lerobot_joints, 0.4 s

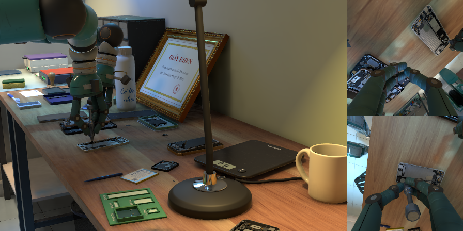R joints 114 51 -89 100 93 -76 53, 503 -81 57, 1 0 -100, 94 35 0, 3, tips 0 -9 145, 12 9 146, -12 13 145. L joints 107 35 -73 59 -77 93 -91, 562 49 56, -29 -12 -95, -70 -65 29, 0, tips 0 6 145, 12 -4 146, -12 -3 146. Torso joints 382. Base. Camera 172 -1256 391, 43 87 -25, 90 -45 -2
{"right_j1.pos": 114.3, "right_j2.pos": 51.2, "right_j3.pos": -88.5, "right_j4.pos": 100.1, "right_j5.pos": 93.2, "right_j6.pos": -76.2, "right_j7.pos": 52.9, "right_grip.pos": 2, "right_thumb_x.pos": 0.0, "right_thumb_y.pos": -9.3, "right_thumb_z.pos": 145.1, "right_index_x.pos": 11.5, "right_index_y.pos": 8.6, "right_index_z.pos": 146.0, "right_middle_x.pos": -11.5, "right_middle_y.pos": 13.0, "right_middle_z.pos": 145.4, "left_j1.pos": 106.6, "left_j2.pos": 35.0, "left_j3.pos": -73.2, "left_j4.pos": 59.5, "left_j5.pos": -77.2, "left_j6.pos": 92.6, "left_j7.pos": -90.6, "left_grip.pos": 0, "left_thumb_x.pos": 0.0, "left_thumb_y.pos": 5.7, "left_thumb_z.pos": 145.1, "left_index_x.pos": 11.5, "left_index_y.pos": -3.9, "left_index_z.pos": 146.2, "left_middle_x.pos": -11.5, "left_middle_y.pos": -3.2, "left_middle_z.pos": 146.3, "t1.pos": 382.4, "forward.pos": 0.0, "left.pos": 0.0, "turn_left.pos": 0.0}

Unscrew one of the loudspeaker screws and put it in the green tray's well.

{"right_j1.pos": 114.1, "right_j2.pos": 51.2, "right_j3.pos": -88.6, "right_j4.pos": 100.0, "right_j5.pos": 93.1, "right_j6.pos": -76.1, "right_j7.pos": 52.9, "right_grip.pos": 0, "right_thumb_x.pos": 0.0, "right_thumb_y.pos": 11.4, "right_thumb_z.pos": 134.1, "right_index_x.pos": 11.5, "right_index_y.pos": -2.0, "right_index_z.pos": 141.7, "right_middle_x.pos": -11.5, "right_middle_y.pos": -9.0, "right_middle_z.pos": 135.4, "left_j1.pos": 106.6, "left_j2.pos": 34.9, "left_j3.pos": -73.2, "left_j4.pos": 59.4, "left_j5.pos": -77.2, "left_j6.pos": 92.6, "left_j7.pos": -90.6, "left_grip.pos": 0, "left_thumb_x.pos": 0.0, "left_thumb_y.pos": 3.9, "left_thumb_z.pos": 144.4, "left_index_x.pos": 11.5, "left_index_y.pos": -2.4, "left_index_z.pos": 145.4, "left_middle_x.pos": -11.5, "left_middle_y.pos": -1.6, "left_middle_z.pos": 145.9, "t1.pos": 382.3, "forward.pos": 0.2, "left.pos": 0.0, "turn_left.pos": 0.0}
